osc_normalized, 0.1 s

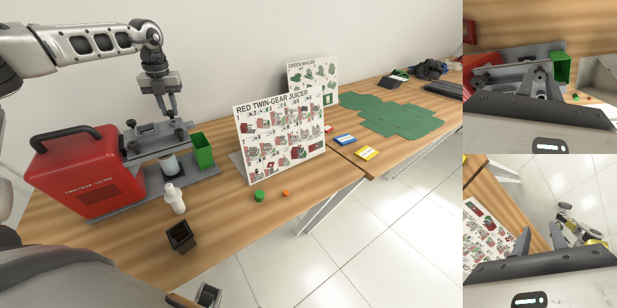R 380 -300 357, 0 1 -100, -91 -42 0, 38. L 505 371 243, 0 0 -100, 42 -91 0, 25. Base. Head 18 45. Camera 117 25 513, 67 22 -71, 31 -95 0

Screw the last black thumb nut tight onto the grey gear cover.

[0.000, 0.000, 0.000, 0.000, 0.000, 0.000, 0.31, 0.000, 0.000, 0.000, 0.000, 0.000, -0.315, 0.99, 0.000, 0.000, 0.000, 0.000, 0.000]
